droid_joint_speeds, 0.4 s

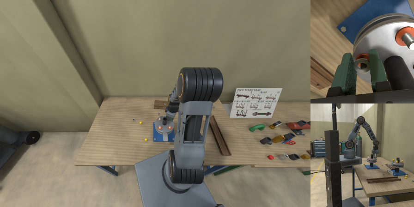R joints 22 19 130 1 32 115, 378 -125 976, 0 1 -100, -68 74 0, 22. Torso joints 584. Base. Head -21 48. Camera 13 138 1610, 63 -24 -74, -36 -93 0

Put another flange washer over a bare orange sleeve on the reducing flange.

[-0.05, -0.07, -0.03, 0.00, 0.11, 0.05, 0.83, 0.000, 0.000, 0.000, 0.000, 0.00, 0.00]
